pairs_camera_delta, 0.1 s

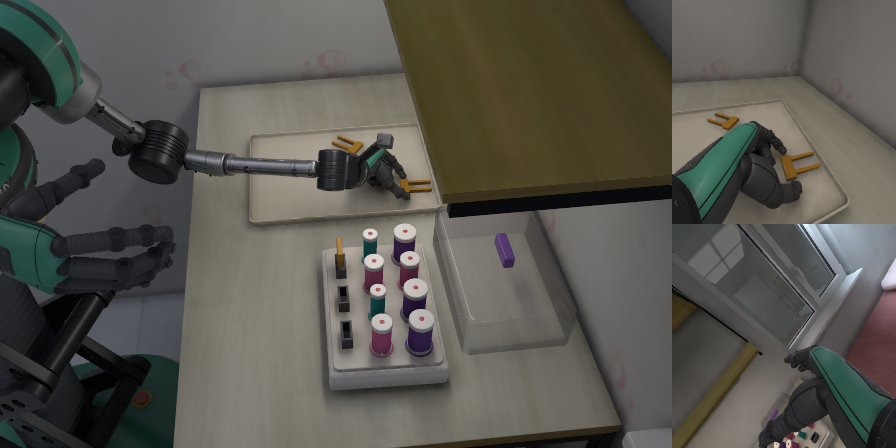R -196 -19 643, 72 -38 57, 67 58 -46, 96, tips 15 -12 123, 21 106 124, 4 106 125, -13 107 122, -28 104 102. L 132 -79 1376, 67 50 55, 3 72 -69, 30, tips 18 -16 124, 16 -77 126, 7 -44 74, -10 -40 66, -21 -39 59. Base. Camera 946, -3 -70 -71

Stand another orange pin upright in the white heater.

R: position x=+1 y=+0 z=+0 | L: position x=+0 y=+3 z=+4 rotation rx=+0.0 ry=-0.4 rz=+0.3 grip=-17 thumb thumb_x=-3 thumb_y=-4 thumb_z=+0 index index_x=-1 index_y=+6 index_z=+0 middle middle_x=+0 middle_y=+0 middle_z=-1 ring ring_x=+0 ring_y=+0 ring_z=+0 little little_x=+0 little_y=+0 little_z=+0 | base forward=+0 left=+0 turn_left=+0.0
